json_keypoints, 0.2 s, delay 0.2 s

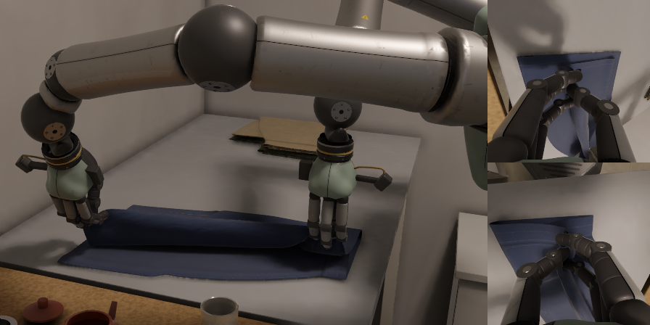R 333 108 839, 0 -4 -100, -19 98 -4, 2, tips 0 -7 143, 23 -8 140, 0 13 148, -23 -4 144. L 709 288 859, 13 -48 -87, 14 -86 49, 0, tips 0 6 144, 23 9 140, 0 -11 148, -23 6 142. Base. Camera -21 1071 1311, 45 -83 -32, -87 -49 3
{"right": {"points": [332.9, 112.8, 959.2, 335.5, 96.7, 839.8, 331.3, 118.4, 838.8], "thumb": [0.0, -7.3, 143.4], "index": [23.0, -8.2, 140.4], "middle": [0.0, 12.5, 148.0], "ring": [-23.0, -4.2, 143.6]}, "left": {"points": [693.3, 345.8, 963.3, 710.7, 279.8, 864.1, 708.0, 297.0, 854.2], "thumb": [0.0, 5.7, 143.6], "index": [23.0, 8.9, 140.4], "middle": [0.0, -10.8, 147.6], "ring": [-23.0, 6.1, 142.0]}, "base": [0.0, 0.0, 0.000]}

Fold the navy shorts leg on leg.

{"right": {"points": [332.6, 113.5, 958.3, 335.4, 97.8, 839.0, 331.7, 117.4, 838.0], "thumb": [0.0, 15.9, 128.5], "index": [23.0, -9.1, 139.9], "middle": [0.0, -8.8, 138.9], "ring": [-23.0, -12.0, 138.8]}, "left": {"points": [693.5, 347.6, 962.2, 710.5, 281.2, 863.2, 707.7, 298.3, 853.3], "thumb": [0.0, -17.3, 128.4], "index": [23.0, 9.2, 140.2], "middle": [0.0, 9.4, 138.9], "ring": [-23.0, 10.8, 138.8]}, "base": [0.0, 0.1, 0.000]}
